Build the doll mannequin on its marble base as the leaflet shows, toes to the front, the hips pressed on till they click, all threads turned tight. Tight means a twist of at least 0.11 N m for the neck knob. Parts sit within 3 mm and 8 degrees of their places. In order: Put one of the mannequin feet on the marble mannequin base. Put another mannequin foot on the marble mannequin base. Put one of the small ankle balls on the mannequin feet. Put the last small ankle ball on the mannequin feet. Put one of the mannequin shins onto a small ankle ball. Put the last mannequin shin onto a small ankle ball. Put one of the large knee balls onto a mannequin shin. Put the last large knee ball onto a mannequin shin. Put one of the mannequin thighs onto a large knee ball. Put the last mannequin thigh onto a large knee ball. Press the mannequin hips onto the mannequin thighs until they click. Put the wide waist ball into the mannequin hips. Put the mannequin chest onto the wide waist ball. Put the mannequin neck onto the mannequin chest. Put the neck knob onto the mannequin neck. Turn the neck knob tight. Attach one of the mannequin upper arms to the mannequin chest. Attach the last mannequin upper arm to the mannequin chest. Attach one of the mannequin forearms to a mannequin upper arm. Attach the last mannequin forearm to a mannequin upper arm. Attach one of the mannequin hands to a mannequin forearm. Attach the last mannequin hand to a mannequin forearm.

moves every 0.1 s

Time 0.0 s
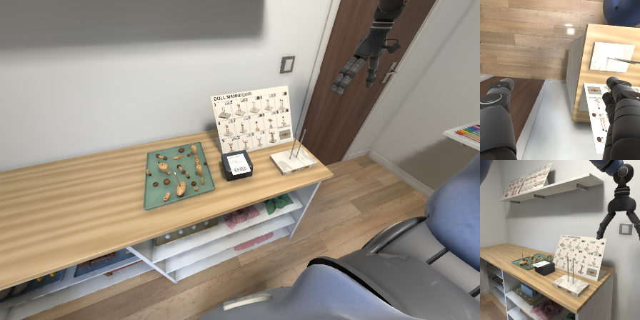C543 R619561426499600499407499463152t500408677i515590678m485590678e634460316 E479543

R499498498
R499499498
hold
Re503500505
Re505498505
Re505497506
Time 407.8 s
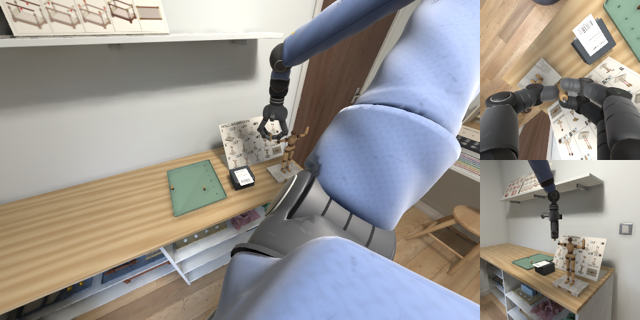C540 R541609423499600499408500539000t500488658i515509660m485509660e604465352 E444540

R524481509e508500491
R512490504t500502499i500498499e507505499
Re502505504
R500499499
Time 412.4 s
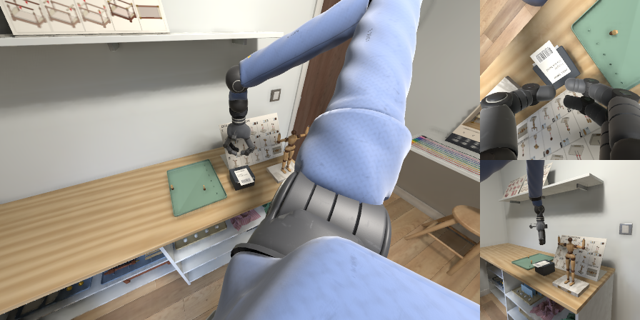C540 R497628411501600502405501531012t500482659i515517660m485517660e588488385 E444540

R471516491500498501500e485528525
R472516491
R472514492500499501500
R472514491500498501500
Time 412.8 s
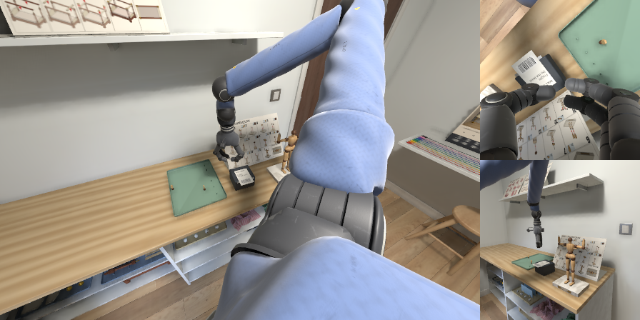C540 R484636408501600501404501529013t500482659i515517660m485517660e577496395 E444540

R472515491500498501500e464495511
R472516491e456486508
R471516491500498501500e459494509
R470518491e463505512
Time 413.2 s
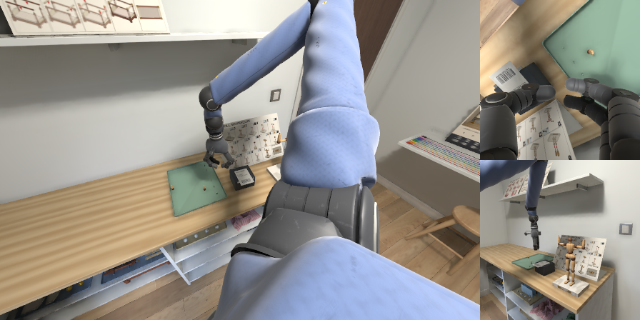C540 R471644404501600501404501527013t500481659i515517660m485517660e557491399 E444540

R469521492499499502500e463510513
R468523492499499502500e461511512
R469527491500498501500
R469531490
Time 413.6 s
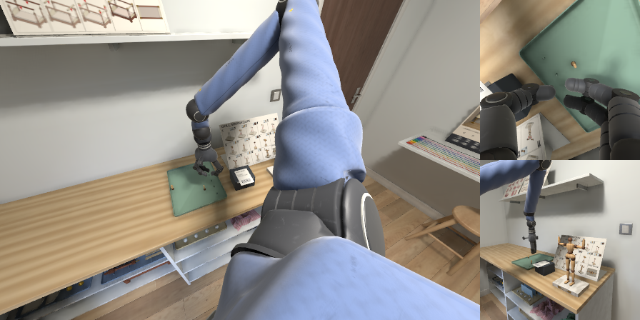C540 R457656401501600500403501525013t500481659i515517660m485517660e536495404 E444540

R474531491
R484527495
R495518498
R499507499
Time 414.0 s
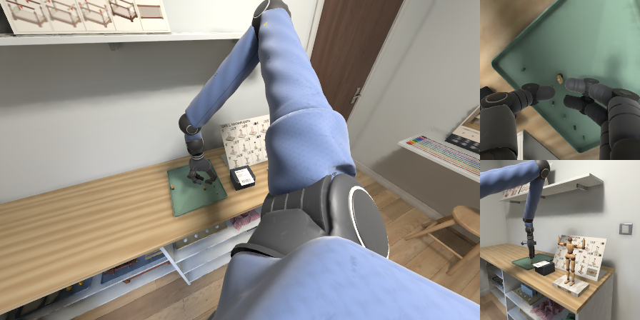C540 R450668398501600500403501524013t500481659i515517660m485517660e524501407 E444540

hold
hold
hold
R500509499
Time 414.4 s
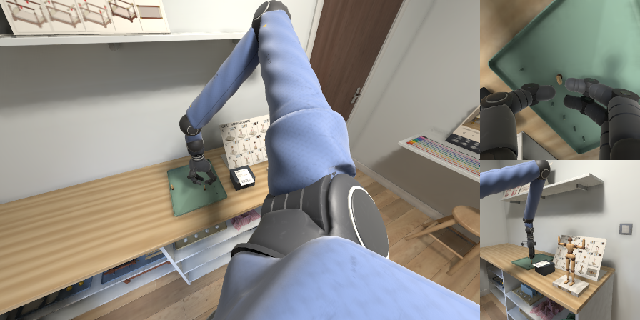C540 R449668399500600500403500524013t500481659i515517660m485517660e523502407 E444540

R501519499500502500500
R501520499
R501516499
R501509499
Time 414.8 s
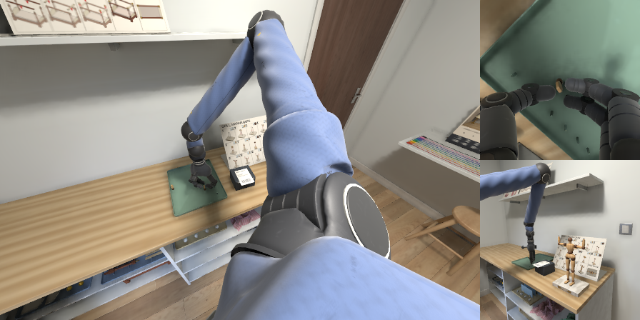C540 R450677399501600500404501526013t500481659i515517660m485517660e520507409 E444540

hold
R500498498
Rt500505500i500496500m500495500
Ri500495500
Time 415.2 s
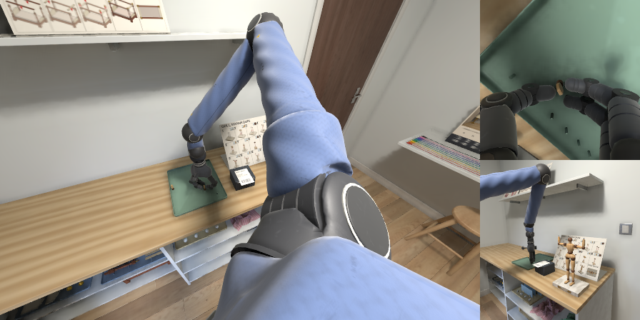C540 R450678399500600500403500526011t500482659i515516660m485516661e519508410 E444540

Rt500505500i500495500m500494500
Rt500504500i500495500m500494500
Rt500504500i500495500m500494500
Rt500504500i500495500
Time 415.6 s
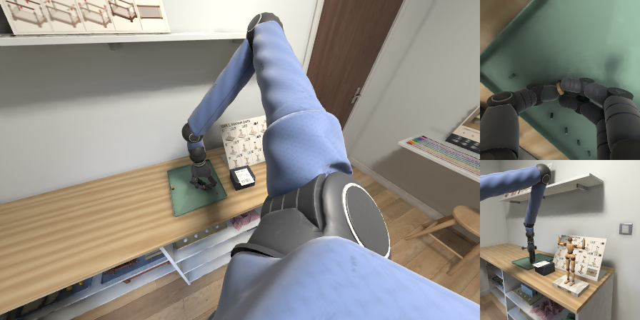C540 R450678399500600500403500526000t500488659i515511660m485509661e520508410 E444540

Rt500500499i500499499m500499499
Rt500501498i500498498m500499499
Rm500500499
Rt500503498i500497498m500498499
Ri500497499
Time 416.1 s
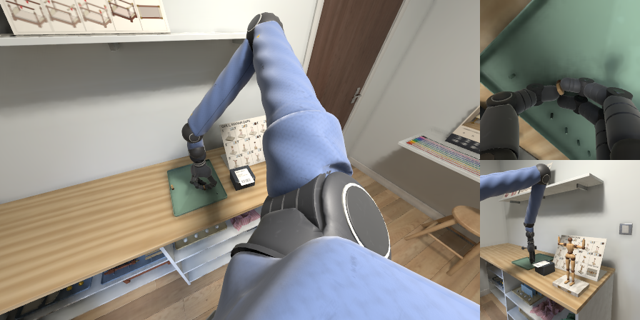C540 R450678399500600500403500526000t500488659i515510660m485506660e520508410 E444540

Rt500503499
hold
R500496499
R500487499
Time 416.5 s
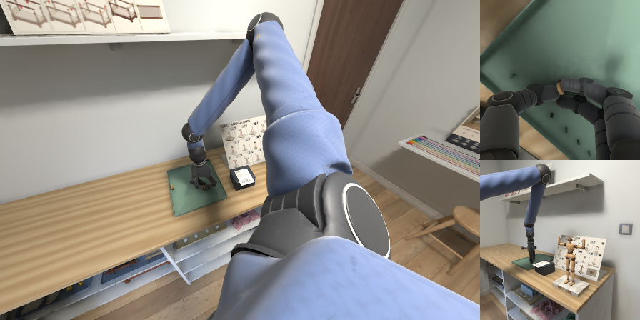C540 R450678399500600500403500526000t500489659i515510661m485505659e520508409 E444540

R501474499
R505458500
R509446501500499500500
R514445503500495500500
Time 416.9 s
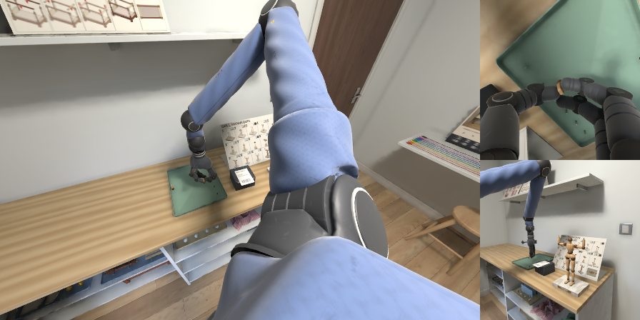C540 R452661399499600500403499525000t500489659i515510661m485505659e531498406 E444540

R519449504500492500500
R522455506500490499500e545489490
R526461507500489499500e544493490
R528464508500489499500
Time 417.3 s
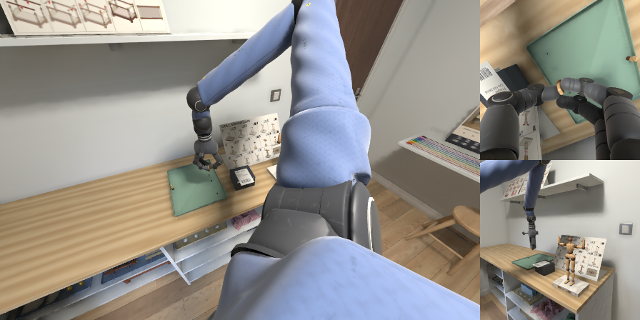C540 R461641402498600500401498511000t500489659i515510661m485505659e552491400 E444540

R529469508500489499500
R530474507500488499500
R532476508500488499500
R533478509500488499500e528486481
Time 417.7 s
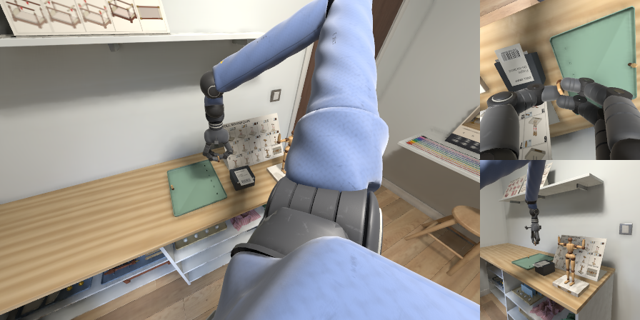C540 R474630407497600500400497493000t500489659i515510661m485505659e571489394 E444540

R534481510500487499500e520474475
R535481510501486499500e522479476
R537481510500485499500e529488478
R540480511500484499500e529489477
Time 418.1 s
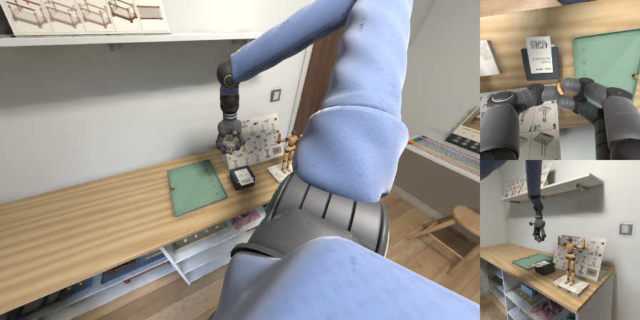C540 R489622412497600499404497472000t500489659i515510661m485505659e583480383 E444540

R542480511500484499500e527488475
R546478513500481500500t500502499i500496498e526484470
R551475515500478500500
R555473515500477499500
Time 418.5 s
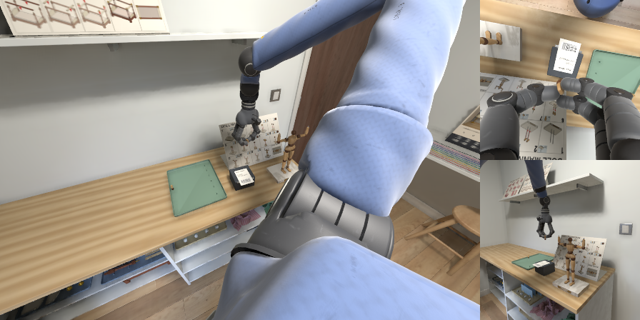C540 R509612418497600498416496445000t500489659i515510661m485505659e596473368 E444540

R555473515500477499500
R555473516500477499500
R555473516500478499500e503478471
R555473516500479499500e509488476
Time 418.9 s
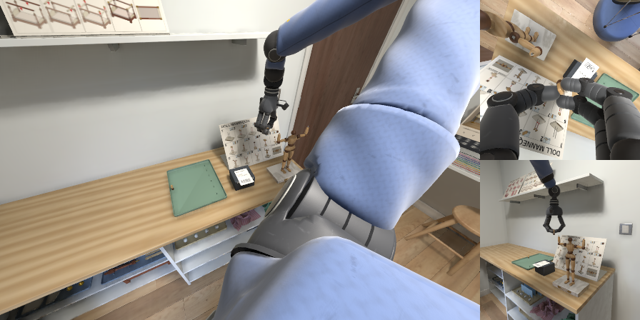C540 R534601426497600497441496420000t500489659i515510661m485505659e602463352 E444540

R554473516500479499500e521506484
R556474516499480499500e527516490
R556475516499482499500e515507491
R556478516500483499500e511506494
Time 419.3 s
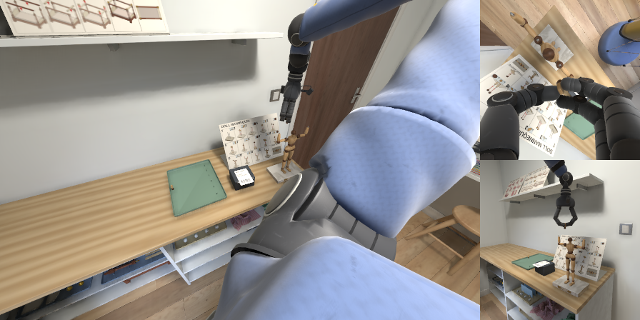C540 R558590434497600496467495406000t500489659i515510661m485505659e611465343 E444540

R555482515500485498500e506504498
R553498515500488498500
R547515514500491498500
R531525510500495498500
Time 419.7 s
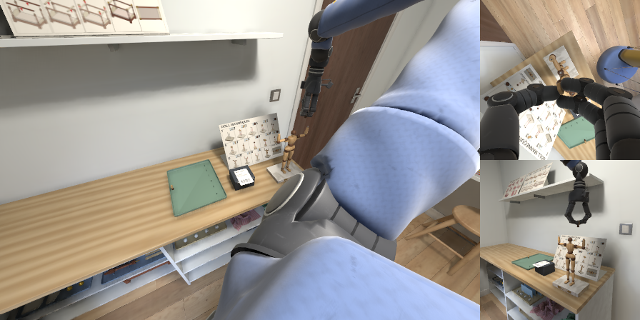C540 R582589441498600495486494401000t500489659i515510661m485505659e614467342 E444540

R514526504
R503517500
hold
R498499498
